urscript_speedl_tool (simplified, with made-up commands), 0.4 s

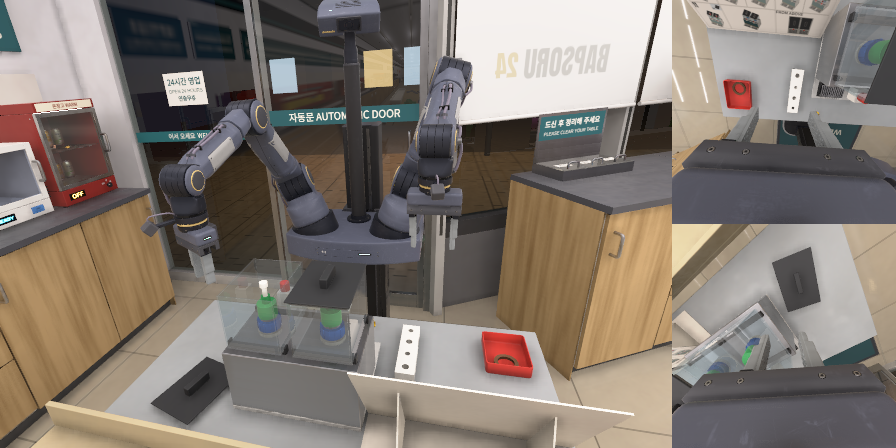R -330 401 747, 0 100 0, -72 0 69, 40. L 192 358 754, -1 100 0, -96 -1 27, 72. Base. Camera 1460, -3 37 93, 100 7 0

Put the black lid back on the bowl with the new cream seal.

right: speedl(in_tool([0.057, 0.055, 0.211, -0.01, 0.00, -0.23]), a=5)
right: rq_move(162)
left: speedl(in_tool([0.000, 0.000, 0.000, 0.00, 0.00, 0.00]), a=5)
left: rq_move(88)
set_base([0.000, 0.000, 0.000])
